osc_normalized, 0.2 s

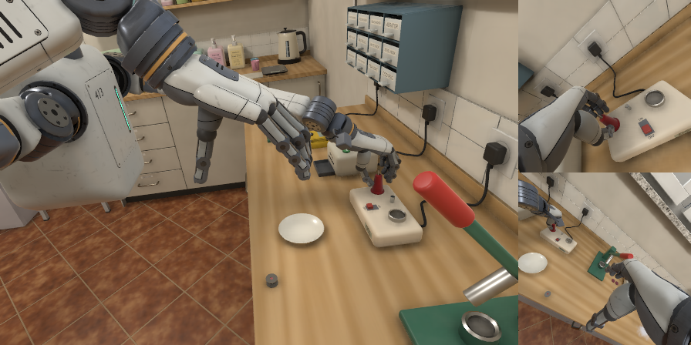R 375 -315 314, 0 0 -100, 100 0 0, 96, tips 15 -12 123, 21 106 124, 4 106 125, -13 107 122, -28 104 102. L 660 -22 75, 16 0 -99, -99 0 -16, 27, tips 15 -28 123, 21 -69 125, 4 -71 125, -12 -71 122, -27 -74 109. Camera 389 -642 493, -1 87 -50, 99 -6 -12

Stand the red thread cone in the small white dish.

[0.000, 0.000, 0.000, 0.000, 0.000, 0.000, -1.00, 0.000, 0.000, 0.000, 0.000, 0.000, 0.000, 0.000, 0.000, 0.000, 0.000, 0.000, 0.000, 0.000, 0.000, 0.000, -0.005, 0.005, -0.005, 0.000, 0.000, 0.000, 0.32, 0.000, 0.000, 0.000, 0.000, 0.000, 0.000, 0.000, 0.000, 0.000, 0.000, 0.000, 0.000, 0.000, 0.000, 0.000]
